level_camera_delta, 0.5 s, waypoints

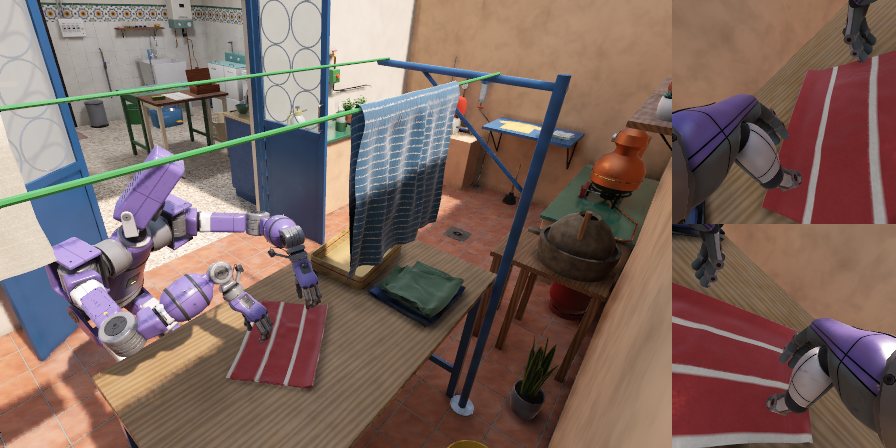R -212 902 887, 5 100 -2, 88 -5 -46, 49, tips 15 15 125, 21 79 125, 4 79 126, -12 80 122. L -76 903 1035, 3 100 -4, -54 5 84, 49, tips 15 -15 125, 21 -78 125, 4 -79 126, -13 -79 121. Base. Camera 995, 2 50 87, 100 -4 0

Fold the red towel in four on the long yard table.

R500500499500500500501t500500500i500500500m500500500r500500500 L500500499500500500501t500500500i500500500m500501500r500500500 B515577416
